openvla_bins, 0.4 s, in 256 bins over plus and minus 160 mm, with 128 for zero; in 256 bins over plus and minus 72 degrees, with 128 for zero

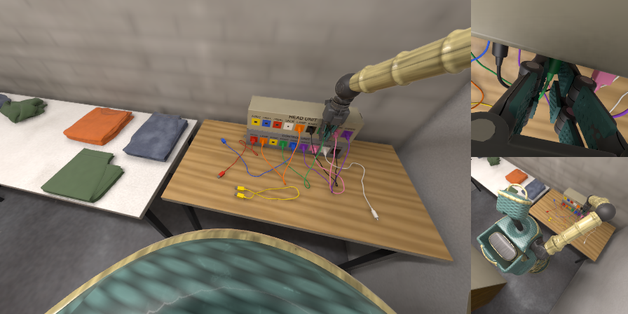R 407 -101 778, 1 65 76, 97 17 -16, 12. Base. Camera 703, 0 -66 -76

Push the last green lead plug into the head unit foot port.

130 122 133 128 128 128 0 128 128 128
